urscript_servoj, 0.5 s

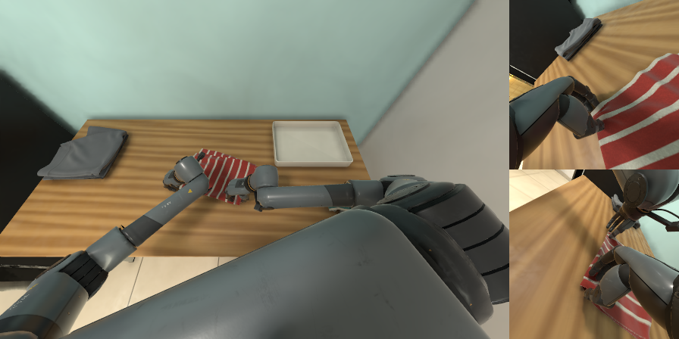R joints 11 52 -61 122 23 -43 17, 389 -63 827, 0 0 -100, 58 81 0, 29, tips 17 26 123, 26 72 126, 6 72 126, -15 71 122. L joints 32 29 -64 89 9 -96 117, 544 138 825, -1 0 -100, -59 -81 0, 29, tips 17 -25 124, 26 -71 126, 6 -70 126, -15 -72 122. Torso joints 747. Base. Head -22 58. Camera 114 -26 1488, 49 -20 -85, -38 -93 0
servoj([0.1906, 0.8993, -1.0650, 2.1239, 0.4020, -0.7572, 0.2882]) # right
rq_move(178) # right
set_thumb([0.017, 0.026, 0.123]) # right
set_index([0.026, 0.072, 0.126]) # right
set_middle([0.006, 0.072, 0.126]) # right
set_ring([-0.015, 0.071, 0.122]) # right
servoj([0.5573, 0.5001, -1.1181, 1.5525, 0.1495, -1.6671, 2.0346]) # left
rq_move(177) # left
set_thumb([0.017, -0.025, 0.124]) # left
set_index([0.026, -0.071, 0.126]) # left
set_middle([0.006, -0.070, 0.126]) # left
set_ring([-0.015, -0.072, 0.122]) # left
set_torso([0.747])
set_base([0.000, 0.000, 0.0000])
set_head([-0.3851, 1.0115])

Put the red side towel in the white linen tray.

servoj([0.1677, 0.9284, -1.0590, 2.1412, 0.3986, -0.7397, 0.2851]) # right
rq_move(132) # right
set_thumb([0.017, 0.014, 0.124]) # right
set_index([0.026, 0.078, 0.125]) # right
set_middle([0.006, 0.079, 0.125]) # right
set_ring([-0.015, 0.078, 0.121]) # right
servoj([0.5597, 0.5087, -1.1107, 1.5393, 0.1540, -1.6471, 2.0240]) # left
rq_move(132) # left
set_thumb([0.017, -0.016, 0.124]) # left
set_index([0.026, -0.078, 0.124]) # left
set_middle([0.006, -0.078, 0.124]) # left
set_ring([-0.015, -0.078, 0.121]) # left
set_base([0.000, 0.000, 0.0004])
set_head([-0.3833, 1.0113])
